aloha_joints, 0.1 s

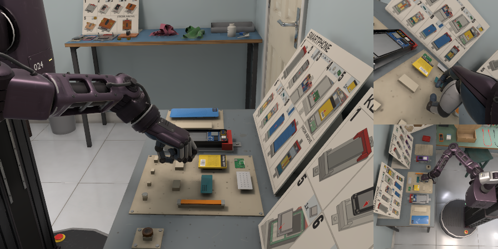R joints 82 59 -104 119 35 -59 78, 494 -184 839, 5 1 -100, 100 4 5, 8, tips 15 25 90, 14 55 92, 6 37 62, -9 33 55, -19 34 48. Torso joints 612. Base. Camera 610 -838 1234, -13 90 -41, 99 12 -4
[1.438, 1.023, -1.822, 2.085, 0.610, -1.030, 1.362, 0.10, 0.015, 0.025, 0.090, 0.014, 0.055, 0.092, 0.006, 0.037, 0.062, -0.009, 0.033, 0.055, -0.019, 0.034, 0.048, 0.612, 0.000, 0.000, 0.000]

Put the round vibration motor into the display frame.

[1.450, 1.195, -1.840, 2.144, 0.680, -0.968, 1.238, 0.10, 0.015, 0.024, 0.090, 0.014, 0.054, 0.092, 0.006, 0.037, 0.062, -0.009, 0.034, 0.055, -0.018, 0.034, 0.049, 0.612, 0.000, 0.000, 0.000]
